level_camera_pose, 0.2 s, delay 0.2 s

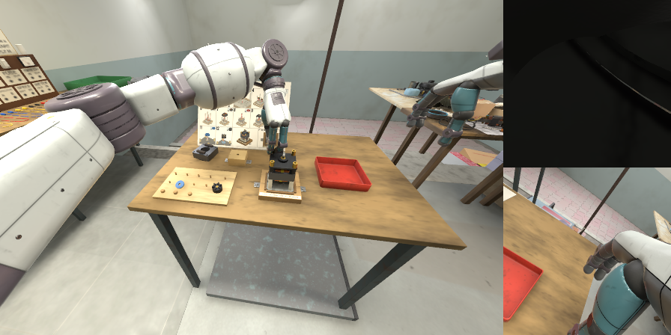R 488 200 427, 0 100 -1, 13 1 99, 90, tips 22 3 153, 34 113 155, 9 113 154. L 67 278 467, 2 100 0, -26 0 97, 0, tips 22 -48 152, 34 -67 155, 9 -68 154. Base. Head 4 38. Camera 419, 0 61 79, 100 0 0
R622550357500600499513501599090t500500500i500500500m500500500 L517570367502600500474500597000t500500500i500500500m500500500 B500500500 E500500

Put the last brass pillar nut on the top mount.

L518570367499600500540500592000t501493497i498507498m500505498
